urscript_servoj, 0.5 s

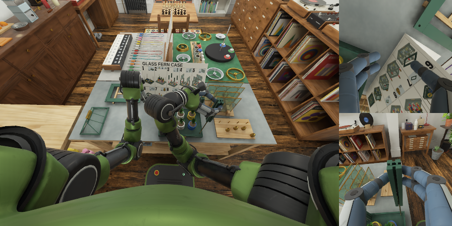R joints -52 20 137 -93 -108 128, 361 -165 340, 2 -94 -34, -100 -2 0, 16, tips 0 -17 145, 12 17 146, -12 17 146. L joints -5 17 127 -14 -101 -154, 551 189 147, 13 -12 -98, 90 43 6, 55, tips 0 36 145, 12 -36 147, -12 -36 146. Torso joints 536. Base. Camera 100 5 706, 51 3 -86, 5 -100 0
servoj([-0.9123, 0.3438, 2.3890, -1.6151, -1.8763, 2.2258]) # right
rq_move(222) # right
set_thumb([0.000, -0.017, 0.145]) # right
set_index([0.012, 0.017, 0.146]) # right
set_middle([-0.012, 0.017, 0.146]) # right
servoj([-0.0941, 0.2929, 2.2145, -0.2503, -1.7555, -2.6957]) # left
rq_move(144) # left
set_thumb([0.000, 0.036, 0.145]) # left
set_index([0.012, -0.036, 0.147]) # left
set_middle([-0.012, -0.036, 0.146]) # left
set_torso([0.536])
set_base([0.000, 0.000, 0.0000])

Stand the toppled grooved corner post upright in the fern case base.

servoj([-0.9138, 0.3182, 2.3850, -1.6075, -1.8789, 2.2570]) # right
rq_move(252) # right
set_thumb([0.000, 0.000, 0.138]) # right
set_index([0.012, 0.001, 0.140]) # right
set_middle([-0.012, 0.001, 0.139]) # right
rq_move(143) # left
set_thumb([0.000, 0.037, 0.145]) # left
set_base([0.000, 0.000, -0.0003])
